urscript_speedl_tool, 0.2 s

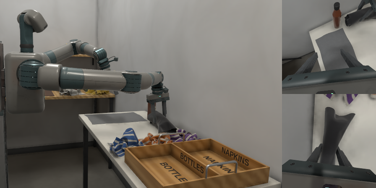R 127 405 1579, 13 99 6, -92 14 -38, 56. L -158 265 1773, 39 91 17, 17 11 -98, 100. Base. Camera 445, 1 16 99, 100 -4 0

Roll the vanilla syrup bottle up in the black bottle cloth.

speedl(in_tool([0.001, 0.040, 0.023, -0.25, -0.01, 0.00]), a=5) # right
rq_move(162) # right
speedl(in_tool([0.000, 0.000, 0.000, 0.00, 0.00, 0.00]), a=5) # left
rq_move(56) # left
set_base([0.000, 0.000, 0.00])
